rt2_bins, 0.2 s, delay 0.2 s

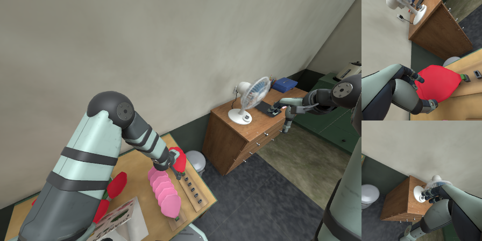R 454 -332 520, 0 0 -100, 100 0 0, 81, tips 13 -10 103, 18 89 104, 3 90 105, -11 90 102. L 446 51 188, 4 11 -99, -90 44 1, 28, tips 13 -11 104, 13 -67 105, 5 -37 62, -8 -34 56. Base. Camera 136 2 826, 71 2 -71, 3 -100 0

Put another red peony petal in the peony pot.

0 128 128 128 128 128 128 0 128 128 128 128 128 128 128 128 128 128 128 128 125 114 118 127 128 94 166 128 128 128 128 128 128 128 128 128 128 128 128 128 128 128
